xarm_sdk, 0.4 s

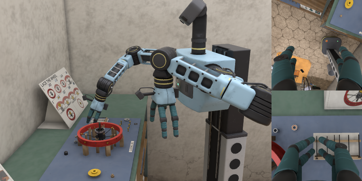R 518 -290 68, 35 -12 -93, -32 -95 0, 9, tips 19 -12 131, 19 12 131, -19 12 131, -19 -13 131. L 331 340 293, 0 0 -100, 0 -100 0, 112, tips 19 66 131, 19 -66 131, -19 -66 131, -19 66 131. Base. Camera 616 1159 683, -22 -93 -30, -97 24 -2
right.set_servo_cartesian([518.4, -290.3, 67.8, 180.0, -21.9, -18.8])
right.set_gripper_position(65)
right.move_thumb(18.6, -12.3, 131.4)
right.move_index(18.6, 12.5, 131.0)
right.move_middle(-18.6, 12.4, 131.0)
right.move_ring(-18.6, -12.6, 131.0)
left.set_servo_cartesian([331.1, 340.4, 293.3, -179.9, 0.1, 0.0])
left.set_gripper_position(850)
left.move_thumb(18.6, 66.1, 131.0)
left.move_index(18.6, -66.1, 131.0)
left.move_middle(-18.6, -66.1, 131.0)
left.move_ring(-18.6, 66.1, 131.0)
base.move(0.0, 0.0, 0.0)

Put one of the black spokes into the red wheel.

right.set_servo_cartesian([518.4, -290.3, 57.8, 179.9, -21.8, -18.8])
right.move_index(18.6, 12.7, 130.6)
right.move_middle(-18.6, 12.7, 130.6)
right.move_ring(-18.6, -12.7, 130.6)
